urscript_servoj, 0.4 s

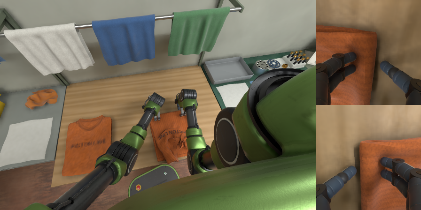R joints 23 -4 97 8 -65 163, 438 -366 828, -19 2 -98, -97 12 19, 40, tips 0 -29 145, 12 28 147, -12 28 147. L joints -48 30 50 -19 -58 -139, 480 -197 827, -19 5 -98, 95 -24 -19, 40, tips 0 29 146, 12 -28 147, -12 -28 147. Torso joints 715. Base. Head -25 60. Camera 94 -30 1703, 45 -21 -87, -42 -91 0
servoj([0.4029, -0.0628, 1.6914, 0.1449, -1.1421, 2.8364]) # right
rq_move(175) # right
set_thumb([0.000, -0.029, 0.145]) # right
set_index([0.012, 0.028, 0.147]) # right
set_middle([-0.012, 0.028, 0.147]) # right
servoj([-0.8336, 0.5302, 0.8802, -0.3258, -1.0039, -2.4333]) # left
rq_move(175) # left
set_thumb([0.000, 0.029, 0.146]) # left
set_index([0.012, -0.028, 0.147]) # left
set_middle([-0.012, -0.028, 0.147]) # left
set_torso([0.715])
set_base([0.000, 0.000, 0.0000])
set_head([-0.4370, 1.0470])

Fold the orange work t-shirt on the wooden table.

servoj([0.4021, -0.0645, 1.6754, 0.1458, -1.1242, 2.8343]) # right
set_middle([-0.012, 0.027, 0.146]) # right
servoj([-0.8367, 0.5372, 0.8489, -0.3357, -0.9824, -2.4200]) # left
set_base([0.000, 0.000, 0.0002])
set_head([-0.4340, 1.0470])
